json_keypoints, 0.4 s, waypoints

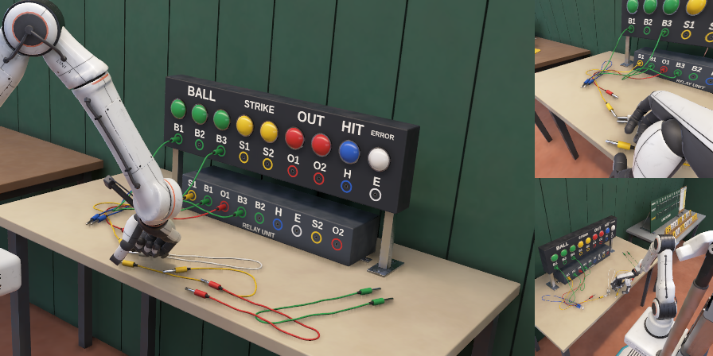R 452 -126 34, -16 49 -86, 96 29 -1, 24, tips 24 35 155, 24 98 157, 9 62 106, -14 57 93, -30 55 84. Base. Camera -639 -1308 755, 77 56 -30, 60 -80 7
{"arm": {"points": [471.2, -185.0, 136.4, 431.1, -132.5, 33.9, 473.1, -119.8, 33.3], "thumb": [23.5, 35.0, 154.6], "index": [23.5, 98.3, 156.6], "middle": [9.0, 62.1, 105.6], "ring": [-14.1, 57.4, 93.5], "little": [-30.2, 55.5, 84.4]}, "base": [0.0, 0.0, 0.000]}

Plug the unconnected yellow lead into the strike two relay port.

{"arm": {"points": [490.5, -186.8, 114.5, 451.1, -134.7, 12.4, 483.7, -122.4, 12.0], "thumb": [24.5, 39.9, 154.6], "index": [24.6, 89.9, 156.7], "middle": [9.0, 62.2, 105.8], "ring": [-14.2, 57.4, 93.2], "little": [-30.4, 55.5, 84.6]}, "base": [0.1, 0.0, 0.000]}
